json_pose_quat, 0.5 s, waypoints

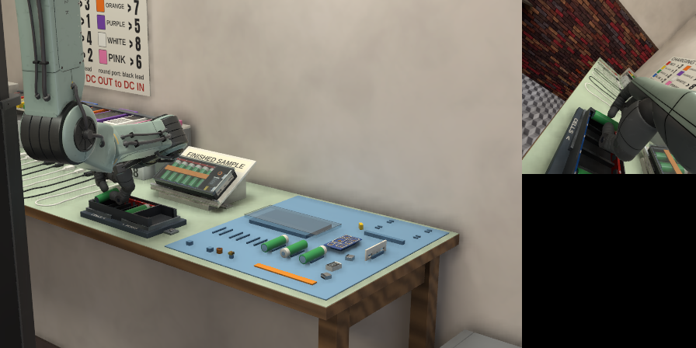R -45 422 37, -29 26 -92, -81 45 38, 4, tips 22 39 129, 24 71 131, 8 54 76, -13 52 67. Camera 739 -1201 596, -25 93 -28, 96 26 0
{"arm": {"position": [-0.045, 0.422, 0.037], "rotation": [0.061, 0.490, -0.848, -0.190], "gripper": 0.004, "thumb": [0.022, 0.039, 0.129], "index": [0.024, 0.071, 0.131], "middle": [0.008, 0.054, 0.076], "ring": [-0.013, 0.052, 0.067]}}

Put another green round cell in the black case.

{"arm": {"position": [-0.045, 0.421, 0.027], "rotation": [0.109, 0.482, -0.856, -0.155], "gripper": 0.000, "thumb": [0.023, 0.049, 0.125], "index": [0.025, 0.063, 0.127], "middle": [0.008, 0.054, 0.075]}}
